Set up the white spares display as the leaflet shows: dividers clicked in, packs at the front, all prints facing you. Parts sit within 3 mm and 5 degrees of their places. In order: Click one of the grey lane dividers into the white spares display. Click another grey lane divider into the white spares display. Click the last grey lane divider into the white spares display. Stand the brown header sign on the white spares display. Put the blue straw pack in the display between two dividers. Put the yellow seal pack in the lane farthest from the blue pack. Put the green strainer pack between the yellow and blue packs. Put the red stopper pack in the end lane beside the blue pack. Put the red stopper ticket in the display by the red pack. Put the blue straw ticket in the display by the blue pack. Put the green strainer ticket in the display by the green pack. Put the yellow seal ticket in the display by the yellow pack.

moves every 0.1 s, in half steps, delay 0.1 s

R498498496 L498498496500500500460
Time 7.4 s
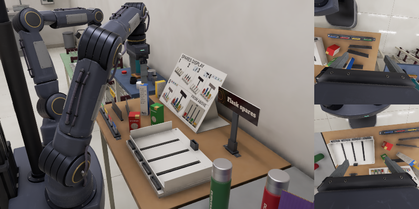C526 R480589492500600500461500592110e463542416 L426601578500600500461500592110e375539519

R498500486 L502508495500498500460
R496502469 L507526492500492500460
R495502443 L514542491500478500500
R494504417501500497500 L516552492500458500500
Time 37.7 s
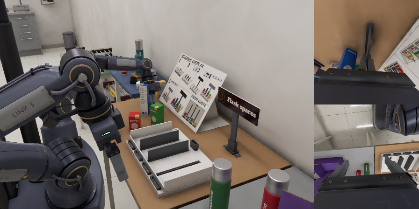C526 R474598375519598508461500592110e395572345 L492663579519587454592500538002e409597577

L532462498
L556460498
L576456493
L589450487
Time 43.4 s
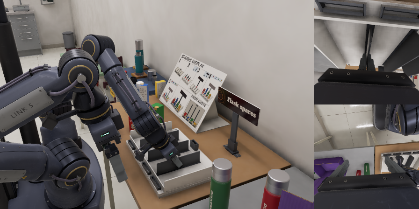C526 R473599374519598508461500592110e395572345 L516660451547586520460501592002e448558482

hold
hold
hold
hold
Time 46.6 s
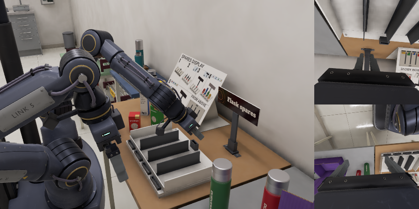C526 R474599374519598508461500592110e395572345 L539637465559577525460500592022e446555489

L605480563
L596486554
L579494542
L559502527
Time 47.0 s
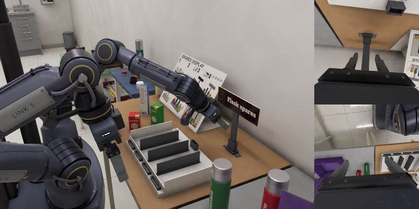C526 R474599374519598508461500592110e395572345 L561633478561574527460500592052e456565494

L531506514
L511506506
hold
hold
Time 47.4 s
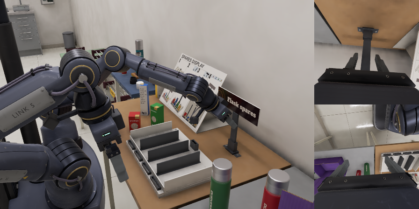C526 R474599374519598508461500592110e395572345 L567635481562574526460500592052e461571494

hold
L498498501
hold
L501502502
L509514505501500497500
L519528509
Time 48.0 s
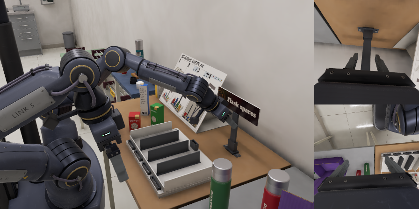C526 R474599374519598508461500592110e395572345 L568635481562574526460500592052e461572494

L526534512
L527534516
L524526513
L518522509
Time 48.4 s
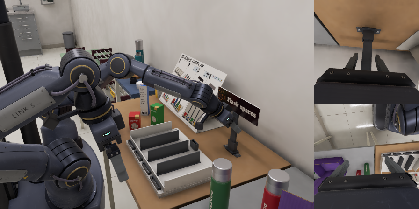C526 R474599374519598508461500592110e395572345 L573642483562573527460500592052e466579493

L509512505
L504504503
hold
hold
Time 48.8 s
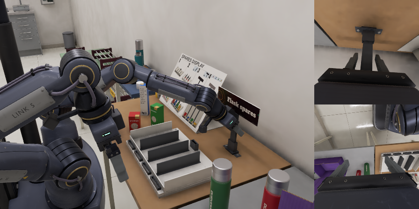C526 R474599374519598508461500592110e395572345 L576646484563573527460500592052e468583493

L496498502502500499460
L496498502502500499460
L497498499500500500460
hold
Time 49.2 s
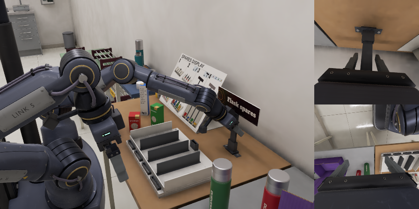C526 R474599374519598508461500592110e395572345 L576646484563573527460500592052e468583493

L498498501500500500460
L498498501500500500465
hold
hold
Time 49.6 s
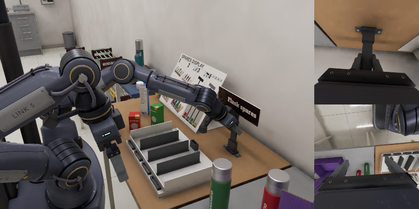C526 R474599374519598508461500592110e395572345 L576646484562573527460500592029e468583493

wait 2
L496486502
L496474502
L498458501
L496448500
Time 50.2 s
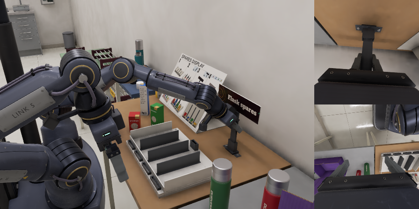C526 R474599374519598508461500592110e395572345 L576643484562573527460500592029e467582493

L483444501
L465450501499500498500
L431462499e455428526
L405472500
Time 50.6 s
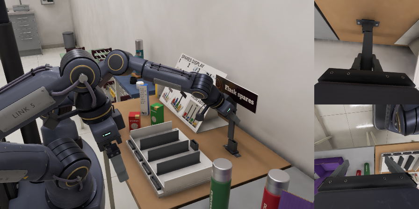C526 R474599374519598508461500592110e395572345 L571632484563573527460500592029e463575494

L390482501
L385490501
L393498502
L410506500
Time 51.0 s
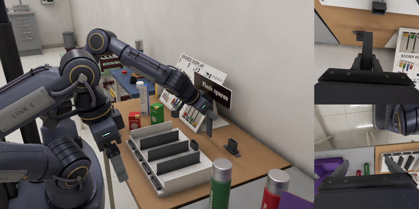C526 R474599374519598508461500592110e395572345 L548628484564572527461501592029e448557499

L437518503
L468526502
L486522502
L494512501
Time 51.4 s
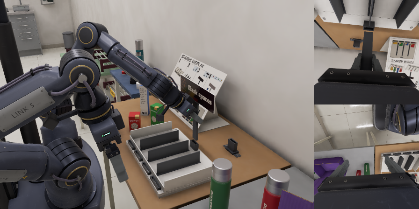C526 R474599374519598508461500592110e395572345 L537633484563573527460500592029e440550499

hold
L499500503
hold
hold
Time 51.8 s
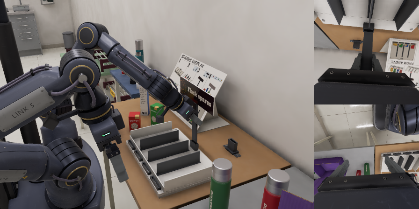C526 R474599374519598508461500592110e395572345 L537634484563573527460500592029e440550499

hold
L498500501
L498506501
L498508501498502501500
L498510501
L498510501500500500500
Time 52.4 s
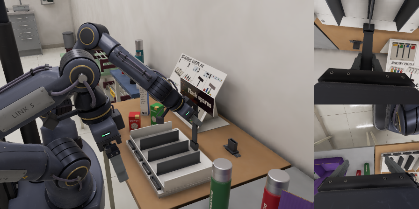C526 R474599374519598508461500592110e395572345 L537635484563573526461500592029e441551499

L498510501
L499510503
L498510501
L498510501
